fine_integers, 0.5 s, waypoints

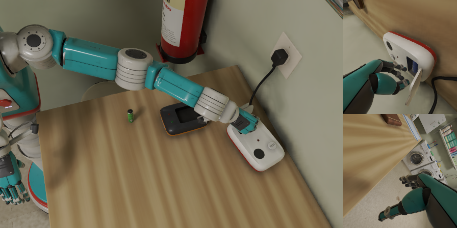R 317 59 72, 0 0 -100, 100 0 0, 63, tips 10 -8 81, 14 69 82, 3 70 83, -8 70 80, -19 69 68. L 319 602 64, -41 71 -57, -91 -33 25, 8, tips 10 -24 82, 20 -48 85, 4 -38 82, -7 -27 44, -14 -26 40. Camera 570 260 678, -45 22 -86, 33 94 7
31696,5882,7233,-22209,-22214,61,6340,982,-762,8133,1394,6941,8211,259,6984,8272,-829,7005,8029,-1858,6864,6762,31883,60166,6397,-19646,15784,12286,841,977,-2448,8205,2004,-4800,8476,401,-3757,8234,-651,-2655,4384,-1435,-2552,3972

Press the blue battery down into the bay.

31665,5815,7252,-22203,-22214,32,6340,982,-761,8133,1394,6941,8211,259,6984,8273,-830,7005,8029,-1858,6863,6762,31878,59948,7308,-19638,15779,12304,1954,985,-1205,8202,1575,-4963,8262,401,-4957,8234,-585,-2664,4346,-1420,-2553,3985
